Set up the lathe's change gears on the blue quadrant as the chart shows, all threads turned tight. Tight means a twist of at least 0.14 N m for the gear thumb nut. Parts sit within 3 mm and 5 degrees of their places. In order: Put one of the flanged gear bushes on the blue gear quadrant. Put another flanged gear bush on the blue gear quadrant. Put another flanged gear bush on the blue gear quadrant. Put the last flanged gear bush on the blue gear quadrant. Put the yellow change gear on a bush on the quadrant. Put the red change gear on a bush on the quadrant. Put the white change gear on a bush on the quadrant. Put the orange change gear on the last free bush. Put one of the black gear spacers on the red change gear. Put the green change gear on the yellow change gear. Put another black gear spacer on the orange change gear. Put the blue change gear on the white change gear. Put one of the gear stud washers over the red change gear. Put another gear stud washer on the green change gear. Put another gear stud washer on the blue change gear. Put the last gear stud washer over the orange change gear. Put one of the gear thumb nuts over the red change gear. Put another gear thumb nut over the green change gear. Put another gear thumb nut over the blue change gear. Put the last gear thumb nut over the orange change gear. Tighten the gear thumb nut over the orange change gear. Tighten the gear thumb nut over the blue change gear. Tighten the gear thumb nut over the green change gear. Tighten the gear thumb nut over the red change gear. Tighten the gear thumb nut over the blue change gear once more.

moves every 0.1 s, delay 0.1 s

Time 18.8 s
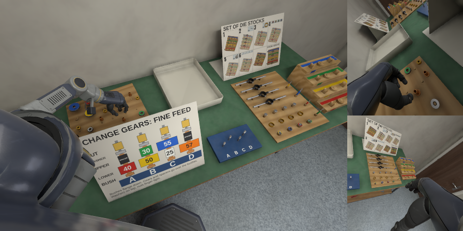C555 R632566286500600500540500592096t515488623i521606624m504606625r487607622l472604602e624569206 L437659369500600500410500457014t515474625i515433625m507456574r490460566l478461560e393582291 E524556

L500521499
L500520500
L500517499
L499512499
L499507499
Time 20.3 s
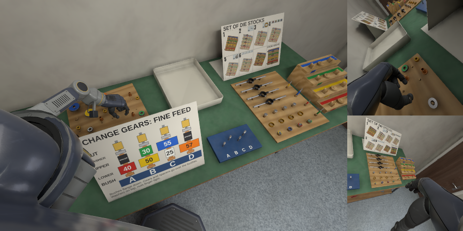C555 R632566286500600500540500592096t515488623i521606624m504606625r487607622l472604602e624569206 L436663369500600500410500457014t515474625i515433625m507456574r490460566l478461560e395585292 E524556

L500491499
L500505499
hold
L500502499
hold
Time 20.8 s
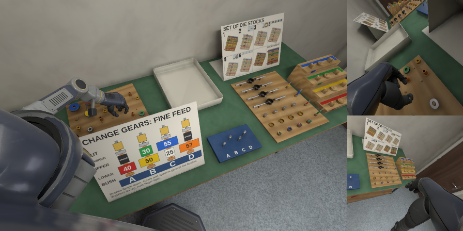C555 R632566286500600500540500592096t515488623i521606624m504606625r487607622l472604602e624569206 L437661369500600500410500457014t515474625i515433625m507456574r490460566l478461560e394583291 E524556

hold
L500494499
L501489500
L508487506500496500500
L516490511500493500500
L520498514500491500500e504495515
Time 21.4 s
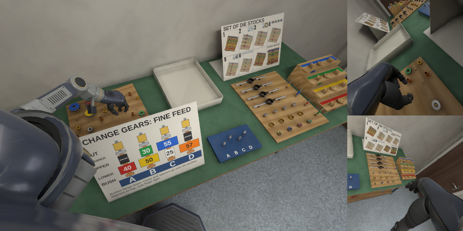C555 R632566286500600500540500592096t515488623i521606624m504606625r487607622l472604602e624569206 L438658370500600500411500455014t515474625i515433625m507456574r490460566l478461560e393581292 E524556

L521507515500489500500e506498516
L516511511501490500500
L509510506501492500500
L504505501
L501501499
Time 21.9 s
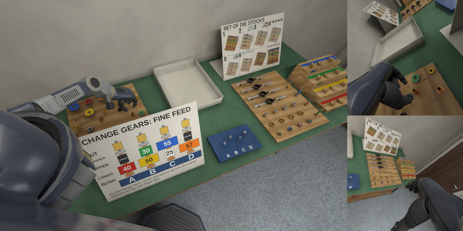C555 R632566286500600500540500592096t515488623i521606624m504606625r487607622l472604602e624568206 L447660377500600500420500440014t515474625i515433625m507456574r490460566l478461560e395580298 E524556

hold
hold
L499507499
L499513499
L500515499
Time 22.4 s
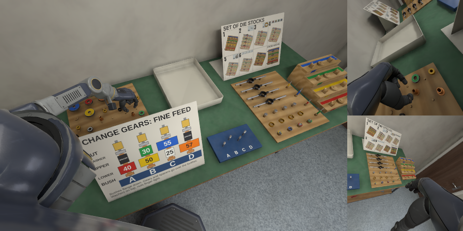C555 R632566286500600500540500592096t515488623i521606624m504606625r487607622l472604602e624569206 L447662377500600500420500440014t515474625i515433625m507456574r490460566l478461560e396582298 E524556

L500515499
L500514499
L499512499
L499508499500499500500e503502503
L500504499
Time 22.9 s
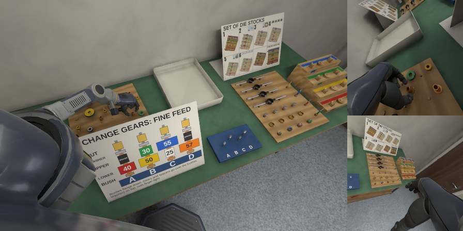C555 R632566286500600500540500592096t515488623i521606624m504606625r487607622l472604602e624569206 L447670377500600500420500440014t515474625i515433625m507456574r490460566l478461560e399587298 E524556

hold
L500500499
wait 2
Lt500494500i500504500
hold
Lt500494500i500504500
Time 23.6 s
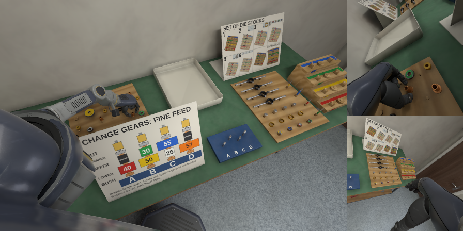C555 R632566286500600500540500592096t515488623i521606624m504606625r487607622l472604602e624569206 L447671377500600500421500439010t515471625i515435625m507456574r490460566l478461560e399587298 E524556

Lt500495500i501504500
Lt500495500i501504500
Lt499495499i500504500
Lt500499499i500504500
Lt500495498i500504498
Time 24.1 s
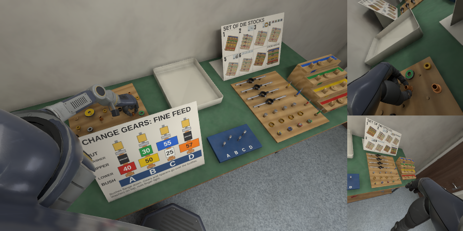C555 R632566286500600500540500592096t515488623i521606624m504606625r487607622l472604602e624569206 L447671377500600500421500439002t515464625i516439626m507456574r490460566l478461560e399587298 E524556

Lt501489497i501509497m500500497r500500497l501500498
Lt502484495i502513495
L499496499t502486495m500500497r500500497l501500497
L500490499m500500497r500500497
L502481500t501487496m500500497r500500497l501500497
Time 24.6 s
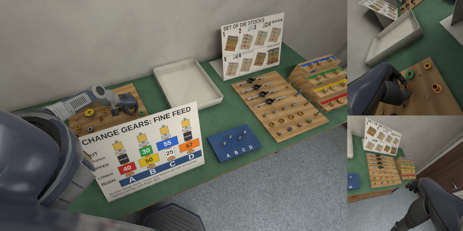C555 R632566286500600500540500592096t515488623i521606624m504606625r487607622l472604602e624569206 L447670377500600500421500439000t515463624i516440625m507456571r490460563l479461557e399587298 E524556

L506471501m500500497r500500497
L516466504500499500500e495476512
L531467508500497500500m500500497r500499497l500500498e501472523
L542471511500496500500e508472530
L546473511500495500500m500500497r500499498l500499498
